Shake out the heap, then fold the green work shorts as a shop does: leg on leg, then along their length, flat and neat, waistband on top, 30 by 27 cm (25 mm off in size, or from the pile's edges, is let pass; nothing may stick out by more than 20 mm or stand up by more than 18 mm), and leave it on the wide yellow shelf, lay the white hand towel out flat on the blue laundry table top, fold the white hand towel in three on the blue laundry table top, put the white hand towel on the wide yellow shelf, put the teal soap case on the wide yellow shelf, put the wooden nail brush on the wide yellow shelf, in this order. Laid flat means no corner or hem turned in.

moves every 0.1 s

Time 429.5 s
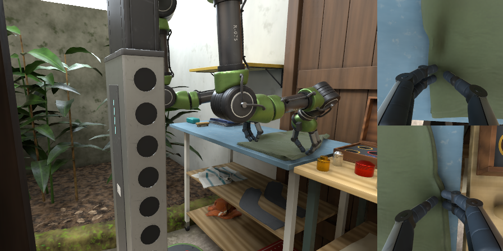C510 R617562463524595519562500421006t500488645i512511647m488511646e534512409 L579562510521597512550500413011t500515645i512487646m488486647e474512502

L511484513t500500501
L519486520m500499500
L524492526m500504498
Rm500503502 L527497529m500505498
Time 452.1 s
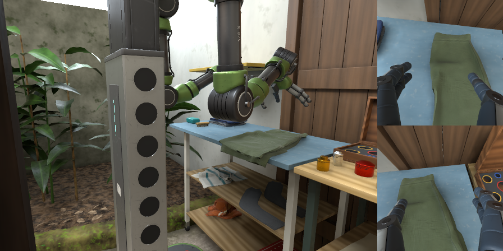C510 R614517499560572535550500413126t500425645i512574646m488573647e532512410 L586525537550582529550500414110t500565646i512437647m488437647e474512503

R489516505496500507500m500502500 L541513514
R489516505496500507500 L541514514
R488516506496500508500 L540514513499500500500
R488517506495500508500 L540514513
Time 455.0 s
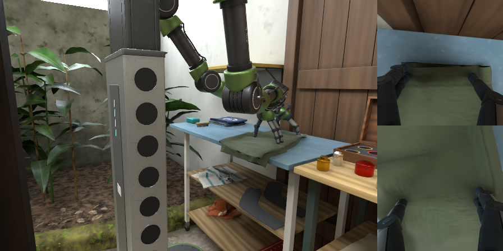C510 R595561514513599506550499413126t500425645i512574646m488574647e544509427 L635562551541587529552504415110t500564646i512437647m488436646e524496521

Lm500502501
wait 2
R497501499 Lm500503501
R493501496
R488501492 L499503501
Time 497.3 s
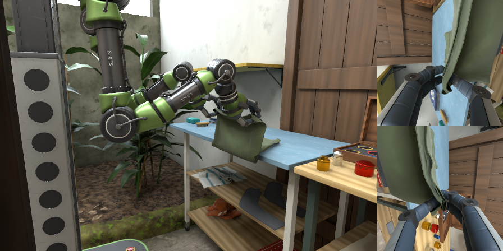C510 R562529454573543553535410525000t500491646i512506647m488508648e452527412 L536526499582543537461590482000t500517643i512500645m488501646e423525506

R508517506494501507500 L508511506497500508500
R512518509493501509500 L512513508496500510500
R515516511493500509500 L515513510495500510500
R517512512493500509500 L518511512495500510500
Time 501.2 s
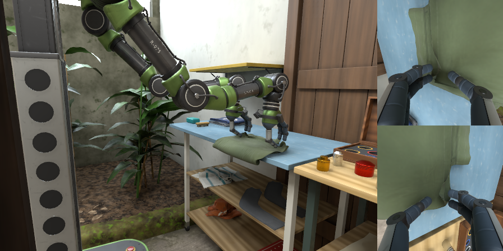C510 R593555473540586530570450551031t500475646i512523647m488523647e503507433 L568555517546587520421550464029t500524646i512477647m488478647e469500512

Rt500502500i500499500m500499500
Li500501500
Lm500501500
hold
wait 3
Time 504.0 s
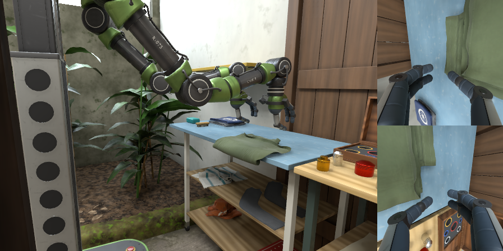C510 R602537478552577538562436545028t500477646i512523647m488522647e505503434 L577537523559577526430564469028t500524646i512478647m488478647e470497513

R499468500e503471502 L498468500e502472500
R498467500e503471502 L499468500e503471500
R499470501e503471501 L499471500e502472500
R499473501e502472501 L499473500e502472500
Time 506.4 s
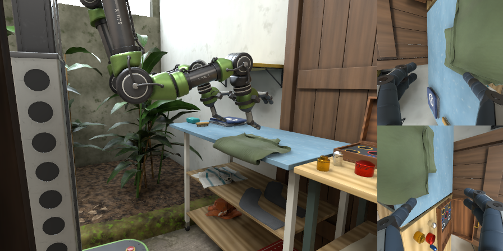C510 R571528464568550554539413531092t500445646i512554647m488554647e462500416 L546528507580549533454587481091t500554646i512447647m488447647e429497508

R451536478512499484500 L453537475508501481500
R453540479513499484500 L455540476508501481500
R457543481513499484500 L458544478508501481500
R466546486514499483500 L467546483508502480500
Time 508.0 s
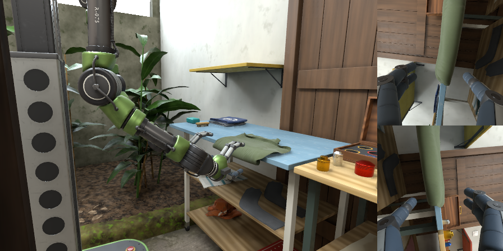C510 R550568455577490563492400494092t500445646i512554647m488554647e441501410 L526567496593489535510599504091t500555646i512446647m488447647e414500507

R505500505 L507501505t500495500i500504500m500503500
R512500510 L515502510t500500499i500501500m500501500
R520501516t500504500i500497500m500498500 L524503516499499500500t500496500i500503500m500503500
R526501520t500501500i500499500 L530503520t500486500i500511500m500511500
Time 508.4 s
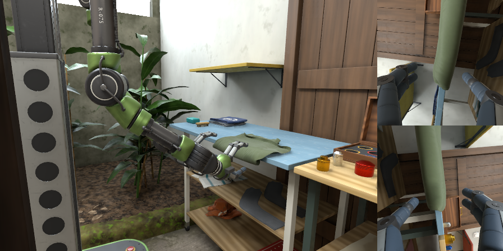C510 R555569459577490563492401494084t500449646i512550647m488550647e445501411 L532568500593489536510599504086t500552646i512448647m488448647e418500505

R530500521t500503500i500498500m500498500 L534502521t500498500i500500499m500500499
R531500520500500499500t500499500i500500499m500500499 L533501520i500500499m500500499
R527499516 L527500517i500496500m500496500
R519499512i500501500m500501500 L518499512
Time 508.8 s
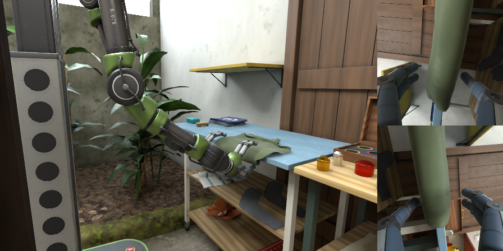C510 R566569466577489563491401493083t500449646i512549646m488550646e457501413 L543569506593489536510599504083t500550646i512450646m488450646e430497504

R509499506 L509499506
Lt500501500
hold
hold
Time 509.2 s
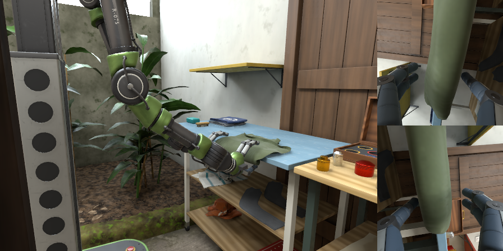C510 R568569467577489563491401493084t500449646i512550647m488550647e460500414 L544569507593489536510599504084t500551646i512450647m488449647e432496504

R499496500500500501500t500506500i500493500m500494500 L499496500t500493500i500506500m500506500
R499493500t500501500i500499500m500499500 L498492499t500499500i500500499m500500499
R497491499t500507500i500494500m500494500 L495490498500501500500t500493500i500505500m500505500
R495491497t500502500i500497500m500497500 L493490497t500497500
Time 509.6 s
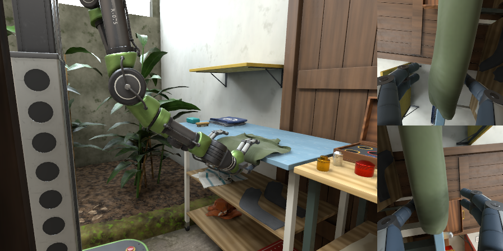C510 R567567467577490563492401494076t500453646i512546647m488547647e458500414 L544567507593490536510599503076t500546646i512453647m488453647e429497504

R492492496t500504500i500495500m500495500 L491492496t500495500i500505500m500505500
R491493495t500504500i500495500m500495500 L491493495t500495500i500505500m500505500
R491493495t500504500i500495500m500495500 L491494495i500505500m500505500
R491493495t500504500m500496500 L492493496i500505500m500505500
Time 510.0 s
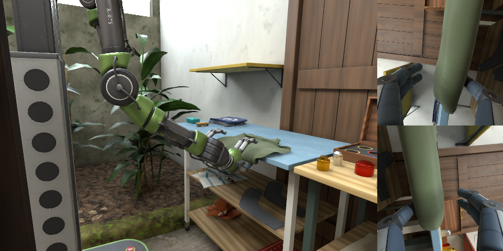C510 R565565465577490563492400494067t500457646i512541647m488541647e453501412 L541564505593490536510599503066t500541646i512458647m488458647e424498506

R492491496t500508499i500494499m500494499 L492492497t500491499i500507500m500507500
R493491497t500517497i500487498m500487498 L493491497t500499500i500502500m500502500
R495493498t500503500i500497500m500497500 L495493498
Rt500496501i500503501m500503501
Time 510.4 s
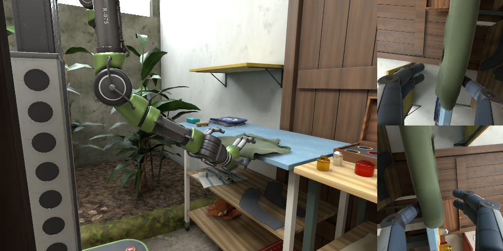C510 R563562464577490563492401494049t500467645i512533646m488533646e449501411 L539562504593490536510599503060t500539646i512462647m488461647e420499507

Rt500490501i500507501
Rt500492500m500504500
Rt500498500
hold
Rt500502500
Rt500505500i500495500m500495500 Lt500495500i500505500m500505500
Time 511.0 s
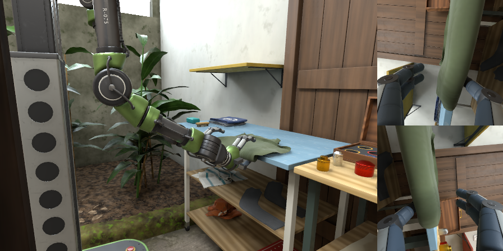C510 R563562464577490563492401493063t500459646i512539647m488539646e449501411 L539562504593490536510599503061t500540646i512461647m488461647e420499507

R499500501t500505500 L499500500
Rt500505500i500495500m500495500 Lt500495500i500505500m500505500
R499501501t500505500i500495500m500495500 L499501500t500495500i500505500m500505500
R499501500t500505500i500495500m500495500 L499501500t500495500i500505500m500505500
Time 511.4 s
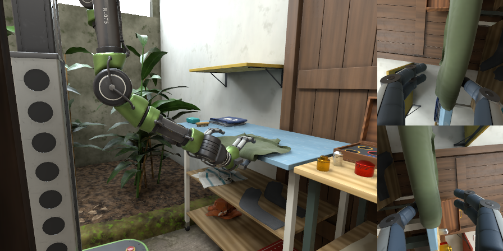C510 R563562464577490563492401493053t500464646i512534647m488534647e449501411 L539562504593490536510599503051t500535646i512466647m488466647e420499507

R499501500t500505500i500495500m500495500 L499501500t500495500i500505500m500505500
Rt500505500i500495500m500495500 L499501500t500495500i500505500m500505500
R499501500t500505500i500495500m500495500 L499501500t500495500i500505500m500505500
R499501500t500505500i500495500m500495500 L499501500t500494500i500505500m500505500
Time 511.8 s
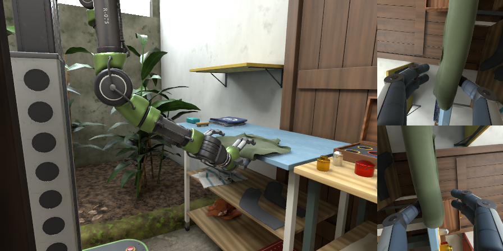C510 R563563464577490563492401493042t500469646i512528647m488528647e450501412 L539563504593490536510599503040t500529646i512472647m488472647e420499506

R499501500t500505500i500495500m500495500 L499501500t500494500i500505500m500505500
R499501500t500506500i500495500m500495500 L499501500t500494500i500505500m500505500
R499501500t500506500i500495500m500495500 L499501500t500494500i500505500m500505500
R499501500t500506500i500495500m500495500 L499501500t500494500i500505500m500505500
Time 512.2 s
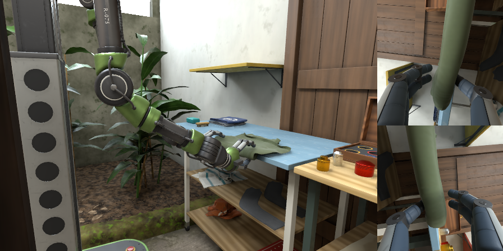C510 R563564464577490563492401493030t500475646i512523647m488522647e450501412 L539564504593490536510599503028t500523646i512477647m488477647e421499506

Rt500506500i500495500m500495500 L499501500t500494500i500505500m500505500
R499500500t500506500i500495500m500495500 L499501500t500494500i500505500m500505500
R499501500t500506500i500495500m500495500 L499501500t500494500i500505500m500505500
Rt500506500i500495500m500495500 L499501500t500494500i500505500m500505500
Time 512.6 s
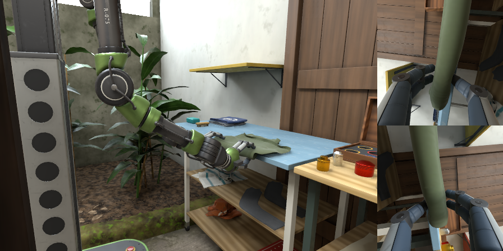C510 R562564464577490563492401493020t500481646i512518647m488518647e450501412 L539564504593490535510599503018t500517646i512482647m488482647e421499506

R499501500t500506500i500495500m500495500 L499501500t500493499i500505500m500505500
Rt500506500i500495500m500495500 L499501500t500493499i500505500m500506500
R499501501t500506500i500495500m500495500 L499501500501499500500t500493499i500506500m500506500
Rt500507499i500494500m500494500 Lt500494500i500506500m500506500
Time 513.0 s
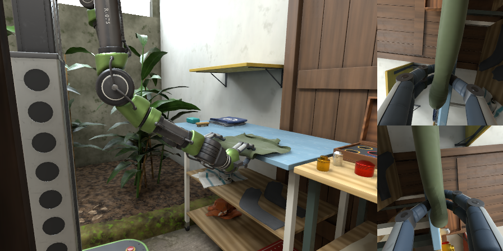C510 R562565464577490563492401493009t500487646i512513647m488513647e451501412 L539565504593490536510599503008t500512646i512487647m488486647e422499506

Rt500507499i500494499m500494499 L499500500t500498499i500507499m500507499
Rt500503499i500493499m500493499 Li500508499m500508499
Ri500492499m500492499 Lm500509498
Li500508499m500509499
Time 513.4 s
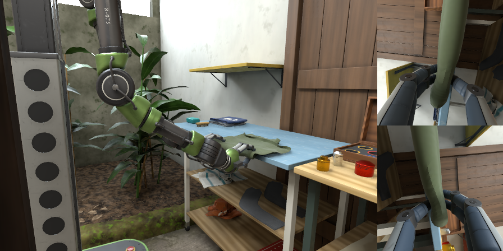C510 R562565464577490563492401493006t500487647i512510648m488510648e451501412 L539565504593489536510599505006t500514647i512491648m488490648e423499505

Ri500492498m500492498 Li500508498m500504498
Ri500491498m500496498 Lt500493497i500505497m500506497
Rt500513495i500490496m500490496 Lt500482493i500512494m500513494
Rt500523489i500484492m500483492 Lt500474487i500519490m500520490
Rt500531483i500478488m500477488 Lt500470483i500523488m500524488
Ri500478488 Lt500471484m500523488
hold
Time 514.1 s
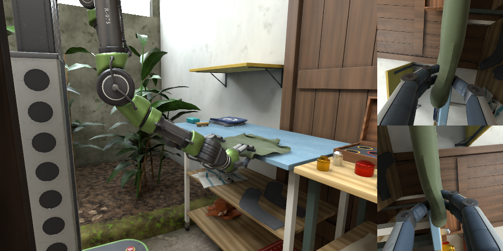C510 R562565464577490563492401493004t500486647i512507648m488508648e451501412 L539565504593489536510599504003t500513646i512493647m488492647e423499505

hold
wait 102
R500492500499500501500 L500492501499500502500
R501483500497500503500 L501483502498500505500
R502471501496500505500 L502470502497501507500
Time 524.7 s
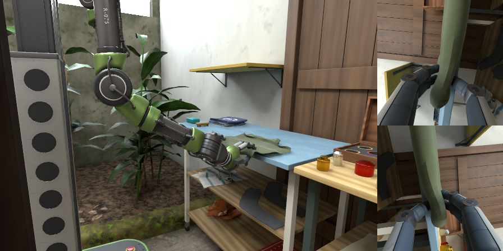C510 R563562464577493563494400495004t500487647i512507648m488508648e449501411 L540562505593493536506600503003t500513646i512493647m488493647e420499506

R502462502495500506500 L502461502496501508500
R503456502494500506500 L503456503496501508500
R504455502494500507500 L503454503497500508500
R504455501495501506500 L503455503497500507500
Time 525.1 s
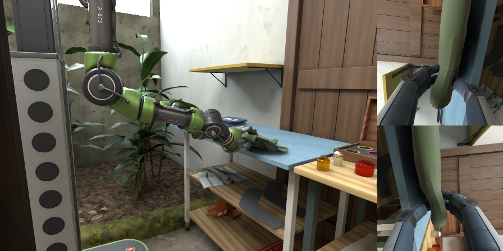C510 R564547465577503564503400502004t500486647i512507648m488508647e442501410 L541547506593504536496600498003t500513646i512493647m488493647e412501510

R504455502495501506500 L504455502498500507500
R503454502496501505500 L503455503498501506500
R503454503496500505500 L503454503498500506500
R501454503496500505500 L501454504498500505500
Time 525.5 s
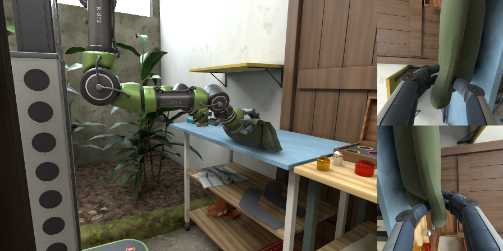C510 R566532466577512562509401508004t500486647i512507648m488508647e441501409 L542532507593513535488599495003t500513646i512493647m488493647e409501511

R501454503496500505500 L501454503498500505500
R499455503 L499455503
R498455503 L498455502499500502500
R496455503 L496455503
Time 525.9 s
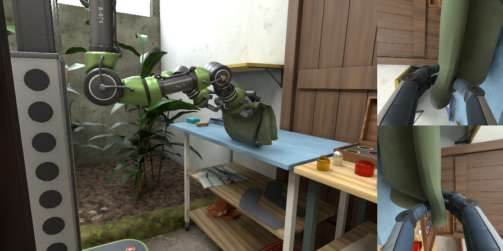C510 R566518467577517562513401511004t500486647i512507648m488508647e443501410 L542518507592517535484598494003t500513647i512493647m488493647e411501510

R495455504 L495455504
R493455505 L494455506
R492456506 L493456507
R490456507 L491456508
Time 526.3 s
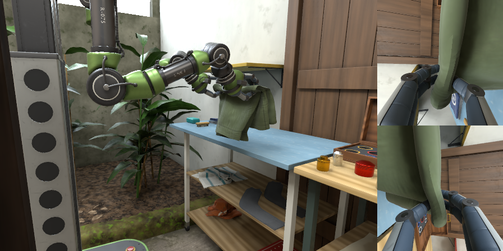C510 R563501469577517562513401510004t500486647i512507648m488508647e445501410 L541501509592518535483598493003t500513647i512493647m488493647e412501510

R489458509 L489457509
R484460512500502499500 L486460512501501498500
R480463515501503498500 L482464516501503498500
R474468518501504498500 L478469521501504497500
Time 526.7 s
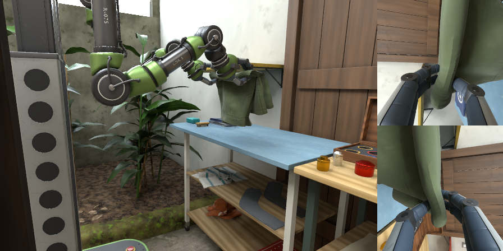C510 R558487473578516560512401510004t500486647i512507648m488508647e447501410 L536487514593516533485599494003t500513647i512493647m488493647e412501511

R471472520502504498500 L475471523501505497500
R468476521502504498500 L474475525501504497500
R467478522502504498500 L473477526501504498500
R466480523501504498500 L473480526501503498500
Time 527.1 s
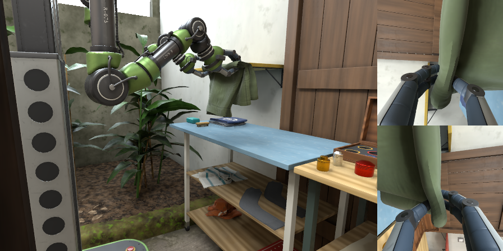C510 R547479480582513556511401507004t500486647i512507648m488508647e445501409 L527479523595514527487599496003t500513646i512493648m488493647e405501512

R466481523501503498500 L473482526501503498500
R465483523501503498500 L473484527501503498500
R466485523501503498500 L473485526501503498500
R470487520 L476487523
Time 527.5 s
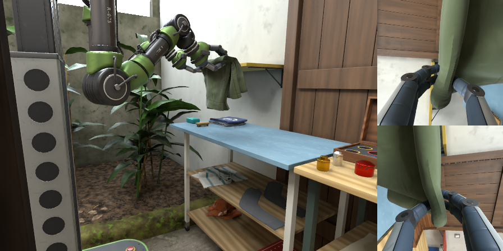C510 R537474488584511553509401506004t500486647i512507648m488508647e445501407 L519474531596512524489599497003t500513646i512493647m488493647e398501512

R477490515501502499500 L481490517501501499500
R487494508 L489493510
R494497503
hold
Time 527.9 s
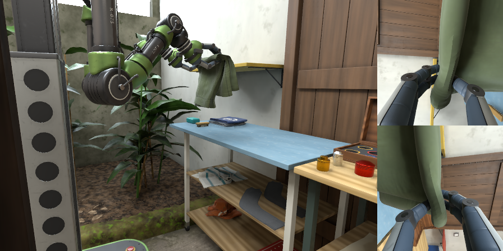C510 R531471492585510551508400505004t500486647i512507648m488508647e447501408 L514471536597511523490599498003t500513646i512493648m488493647e395501511

hold
hold
hold
L498499499500501500500
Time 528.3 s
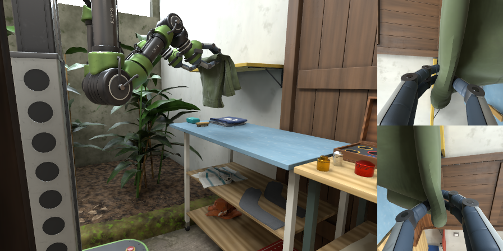C510 R531471492585510551508400505004t500486647i512507648m488508647e447501408 L514471536597511523490599498003t500513646i512493647m488493647e395501511

hold
R499499499
L499500500
hold
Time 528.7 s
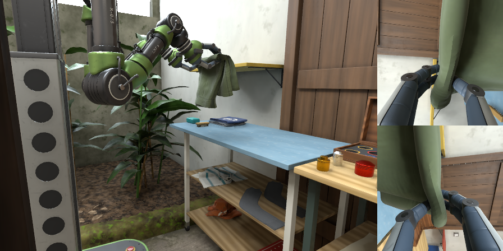C510 R531471492585510551508400505004t500486647i512507648m488508647e446501408 L514471536597511522489599498003t500513646i512493648m488493647e395501511

hold
hold
hold
hold
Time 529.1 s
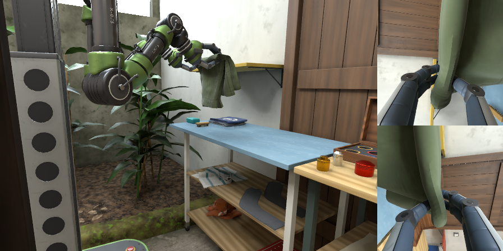C510 R531471492585510551508400505004t500486647i512507648m488508647e446501408 L514471536597511522489599498003t500513646i512493648m488493647e395501510

hold
hold
hold
hold
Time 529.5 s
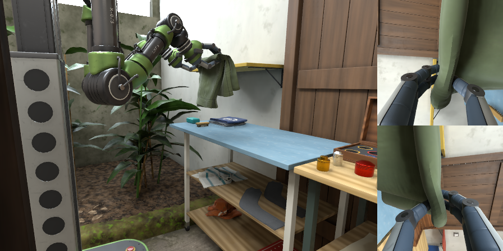C510 R531471492585510551508400505004t500486647i512507648m488508647e446501408 L514471536597511522489599498003t500513646i512493648m488493647e395501510

hold
hold
hold
hold
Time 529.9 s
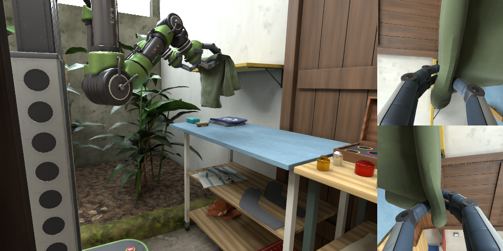C510 R531471492585510551508400505004t500486647i512507648m488508647e446501408 L514471536597511522489599498003t500513646i512493648m488493647e395501510

hold
hold
hold
hold
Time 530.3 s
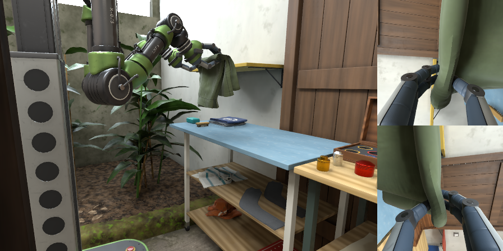C510 R531471492585510551508400505004t500486647i512507648m488508647e446501408 L514471536597511522489599498003t500513646i512493648m488493647e395501510

hold
hold
hold
hold
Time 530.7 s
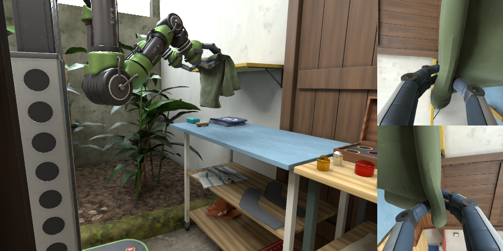C510 R531471492585510551508400505004t500486647i512507648m488508647e446501408 L514471536597511522489599498003t500513646i512493648m488493647e395501510

hold
hold
hold
L499498499
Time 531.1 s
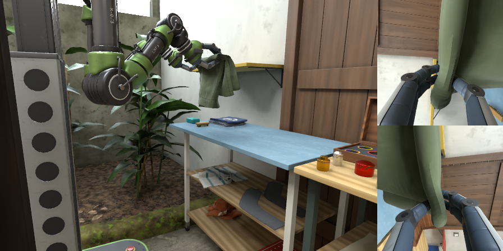C510 R531471492585510551508400505004t500486647i512507648m488508647e446501408 L514471536597511522489599498003t500513646i512493648m488493647e395501510

R499495499e500495500 L499494499e500495500
R499487499e500488500 L499487499e500488500
R499478499e501480501 L499478499e501480500
R499470499e502476503 L499471499e504476501
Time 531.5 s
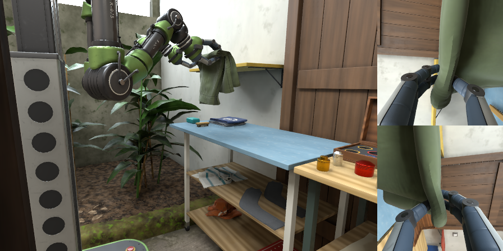C510 R531466492585510551508400505004t500486647i512507648m488508647e447497408 L514466536597511522489599498003t500513646i512493648m488493647e396497511

R499468499e503474504 L499468500e504475501
R499470499e502474503 L499470500e503474501
R499473499e501474501 L499472500e501474500
R499474499e500474500 L499473499e500474500
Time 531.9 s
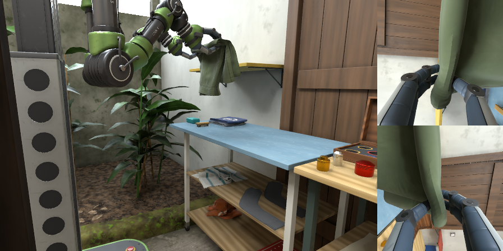C510 R532456492585510551508400505004t500486647i512507648m488508647e447488409 L514456536597511522489599498003t500513646i512493648m488493647e397488511

R498474499e500474500 L498473499e499474500
R498477499e498474497 L498477499e497474499
R499484499e497478495 L499484499e494478499
hold
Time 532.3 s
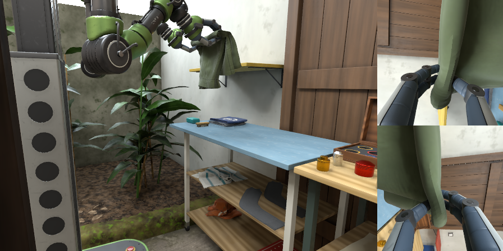C510 R531449492585510551508400505004t500486647i512507648m488508647e447479408 L514449536597511522489599498003t500513646i512493648m488493647e396479511

R499498499
hold
L499499500
hold
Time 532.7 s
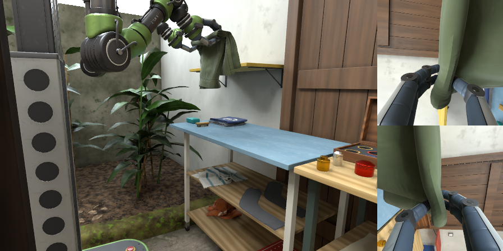C510 R532449492585510551508400505004t500486647i512507648m488508647e446478408 L515449536597511522489599498003t500513646i512493648m488493647e395478511

hold
hold
hold
B504503502
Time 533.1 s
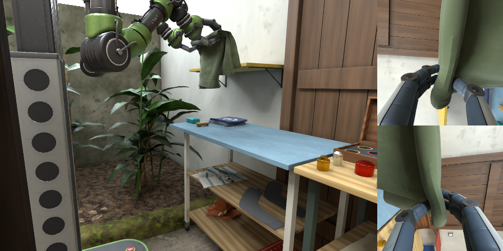C510 R531449492585510551508400505004t500486647i512507648m488508647e446478408 L514449536597511522489599498003t500513646i512493648m488493647e395478511

B513510504
B523518508
B532525511
L503502508499500500500i500523488 B539531514
